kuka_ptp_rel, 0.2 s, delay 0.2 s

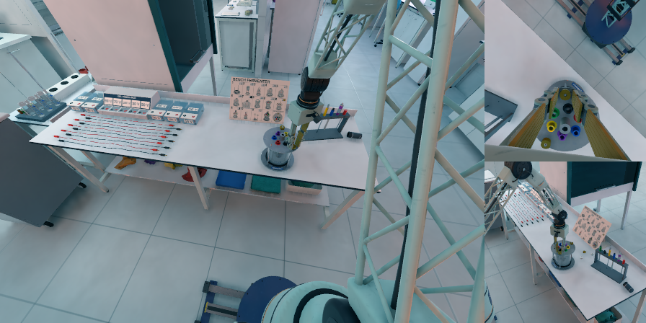R joints -6 40 111 0 29 151, 747 72 210, 0 0 -100, -58 81 0, 38. Torso joints 242. Base. Camera 55 224 866, 62 11 -78, 18 -98 0

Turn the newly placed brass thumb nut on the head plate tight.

PTP_REL {A1 0.01, A2 -0.13, A3 0.04, A4 0.08, A5 0.01, A6 -17.38}
GRIP(37.4)
